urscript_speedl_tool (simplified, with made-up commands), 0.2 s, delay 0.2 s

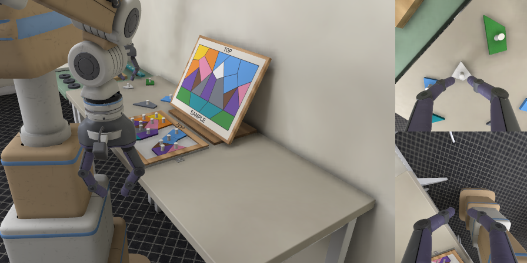R -143 372 498, 0 100 0, -100 0 -8, 23, tips 0 -20 146, 0 20 146. L -303 478 1467, 0 100 -1, 99 0 -12, 23, tips 0 20 147, 0 -20 147. Base. Camera 528, 1 45 89, 100 -2 0

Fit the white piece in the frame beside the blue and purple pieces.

right: speedl(in_tool([0.000, 0.000, 0.000, 0.00, 0.00, 0.00]), a=5)
right: rq_move(208)
right: set_thumb([0.000, 0.000, 0.000])
right: set_index([0.000, 0.000, 0.000])
left: speedl(in_tool([-0.001, 0.002, 0.007, 0.00, 0.00, 0.00]), a=5)
left: rq_move(208)
left: set_thumb([0.000, 0.000, 0.000])
left: set_index([0.000, 0.000, 0.000])
set_base([0.000, 0.000, 0.00])
